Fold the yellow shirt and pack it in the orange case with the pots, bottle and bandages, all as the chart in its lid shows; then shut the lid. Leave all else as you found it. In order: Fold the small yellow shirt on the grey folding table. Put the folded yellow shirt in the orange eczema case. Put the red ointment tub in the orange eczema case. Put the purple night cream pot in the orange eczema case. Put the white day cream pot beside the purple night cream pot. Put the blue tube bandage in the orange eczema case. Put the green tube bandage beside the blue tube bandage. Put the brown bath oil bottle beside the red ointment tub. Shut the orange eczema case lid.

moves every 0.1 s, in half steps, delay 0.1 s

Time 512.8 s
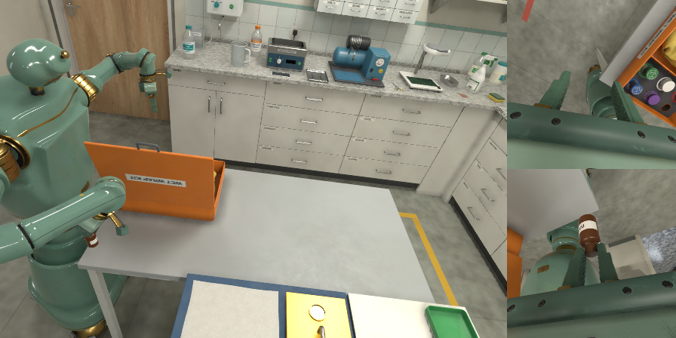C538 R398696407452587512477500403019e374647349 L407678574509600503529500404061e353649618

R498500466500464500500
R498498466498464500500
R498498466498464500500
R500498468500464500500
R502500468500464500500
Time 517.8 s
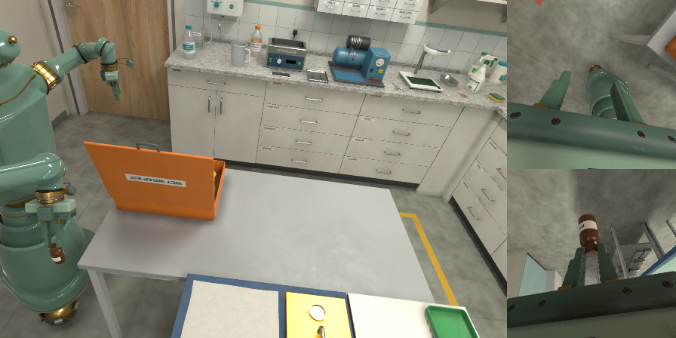C538 R382696391506587450599500513019e328631369 L361678593509600503529500404061e306649636

B476536501
B477533500
B480528500
B485522501
B490515501
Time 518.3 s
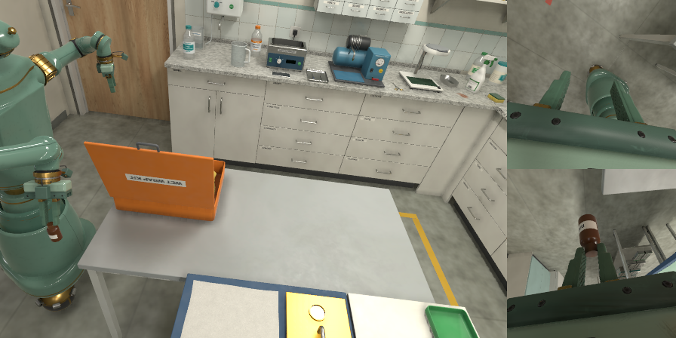C538 R370696410506586450599500513019e317631388 L349678612509600503529500404061e295649655

hold
hold
hold
hold
hold
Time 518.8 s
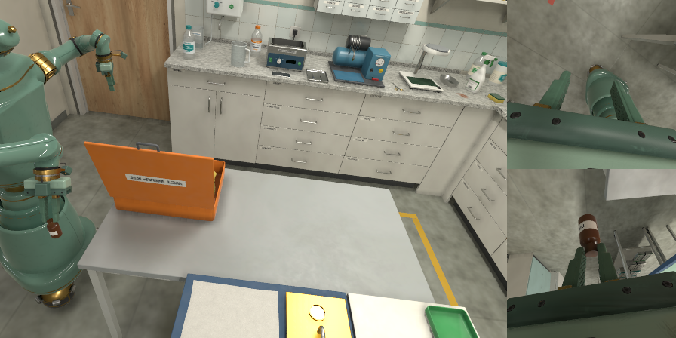C538 R368696414506587450599500513019e315631392 L347678615509600503529500404061e292649659

hold
hold
R496500510
R493498526
R490498547
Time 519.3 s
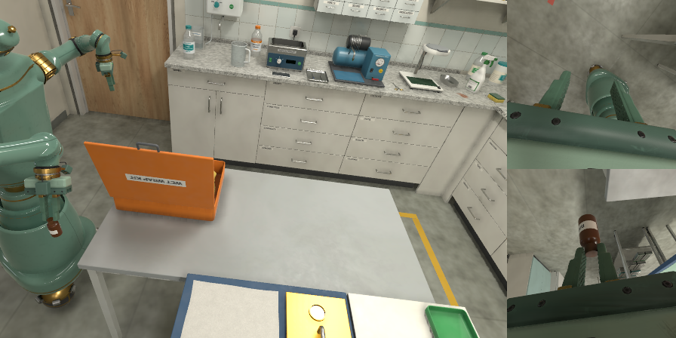C538 R368696416506587450599500513019e315631392 L347678615509600503529500404061e292649659

R489500561
R489500567502502500500
R489500567
R491500567
R493500566
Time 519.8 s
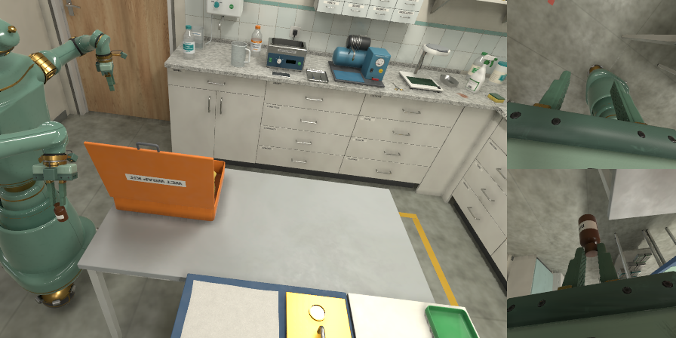C538 R365696432506587450599500512019e325628399 L347678615509600503529500404061e292649659

R497500566
R499500564
R501500566
R505498568
R507498570
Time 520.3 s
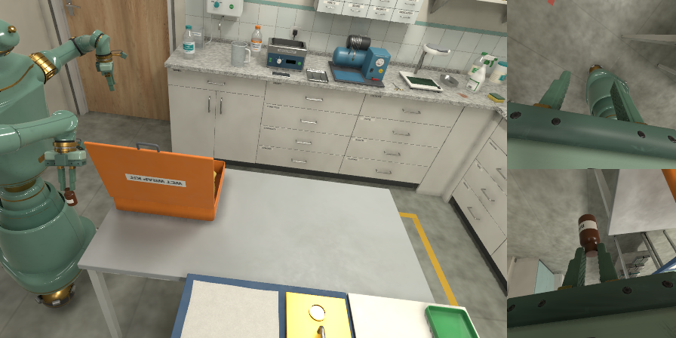C538 R365696450506587450599500512019e338627411 L347678615509600503529500404061e292649659

R508498572
R506500572
R508500572
R509500568e531512557
R509500564
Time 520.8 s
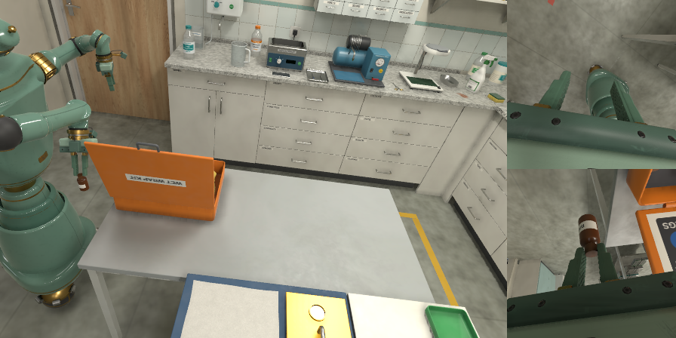C538 R367696470506586450599500512019e349627428 L347678615509600503529500404061e292649659

R509498556
R510498550
R528500545
R546502538
R561504527
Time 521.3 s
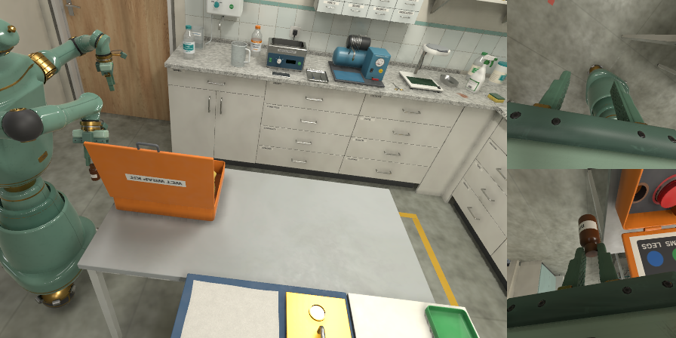C538 R373696484506586450599500512019e355629442 L347678615509600503529500404061e292649659

R571504517502500500500
R570504505
R566506493
R561510483
R559512479e506520508
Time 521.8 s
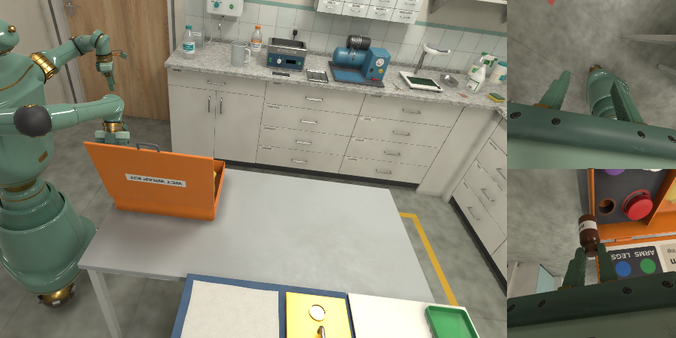C538 R391698486505587451599500512019e356631451 L347678615509600503529500404061e292649659

R549510480
R533506484
R516502491
hold
hold
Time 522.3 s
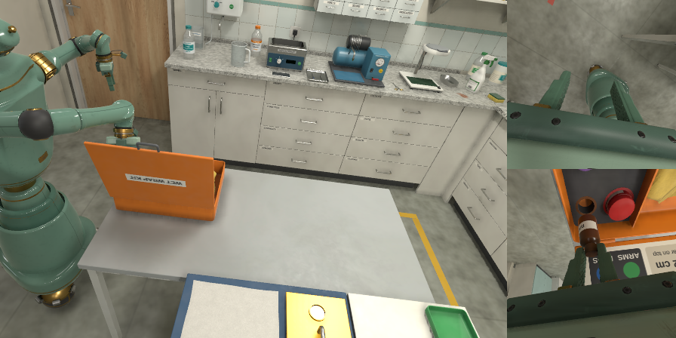C538 R400700483506587451599500512019e357634452 L347678615509600503529500404061e292649659

R500504496
R502508492
R502514490498500500500
R504522490
R504526492
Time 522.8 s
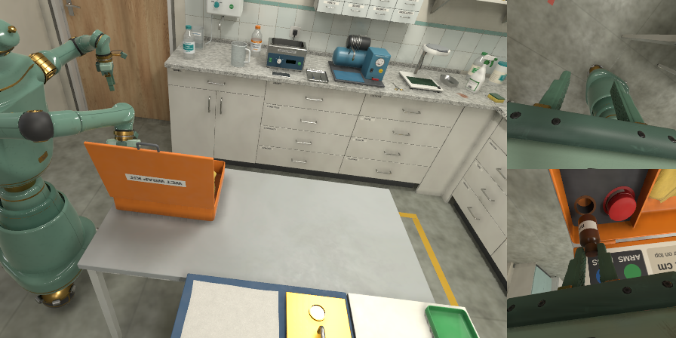C538 R401702482506587450599500512019e357635451 L347678615509600503529500404061e292649659

R502526492
R500526494
R500526498
R500520500
R498512500
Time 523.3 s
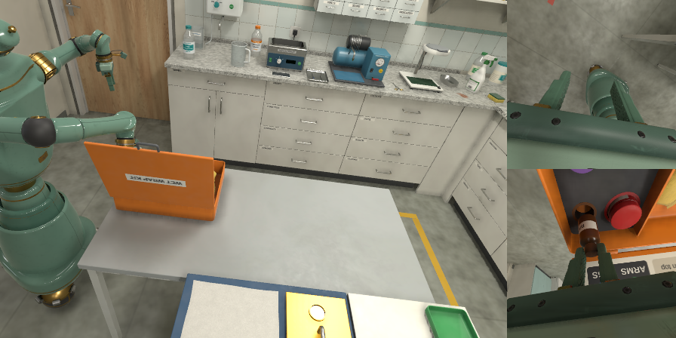C538 R401710480506586450599500512019e358640451 L347678615509600503529500404061e292649659

R498506500
hold
hold
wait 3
R498502502
R496506504
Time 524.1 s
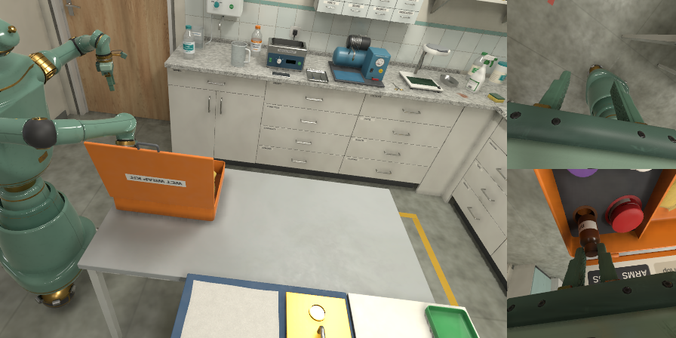C538 R401712480506586450599500512019e358641451 L347678615509600503529500404061e292649659

R496508502
R498508500
R500510500
R500510500
R498510500
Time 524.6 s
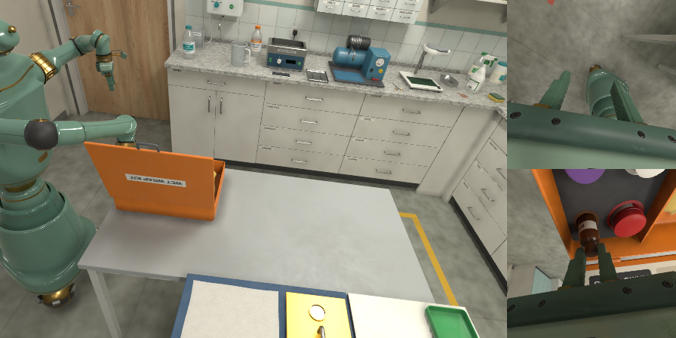C538 R401715481506586450599500512019e358643452 L347678615509600503529500404061e292649659

R498508500
R500508500
R500508500
R500510500
R500510498
